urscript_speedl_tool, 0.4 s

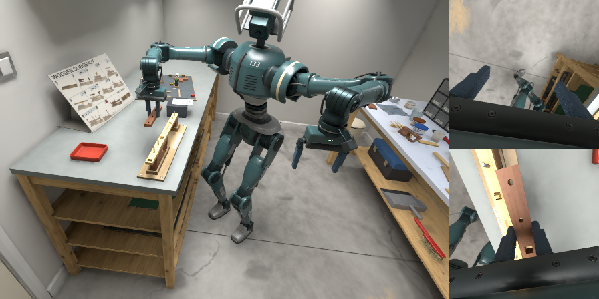R -257 515 934, 0 100 0, -100 1 5, 27. L 313 422 542, 1 100 0, -100 1 4, 110. Base. Camera 690, 6 58 81, 99 -10 0

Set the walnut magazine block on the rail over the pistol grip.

speedl(in_tool([0.173, -0.039, 0.072, 0.00, 0.00, 0.07]), a=5) # right
rq_move(218) # right
speedl(in_tool([0.000, 0.000, 0.000, 0.00, 0.00, 0.00]), a=5) # left
rq_move(0) # left
set_base([0.000, 0.000, 0.000])
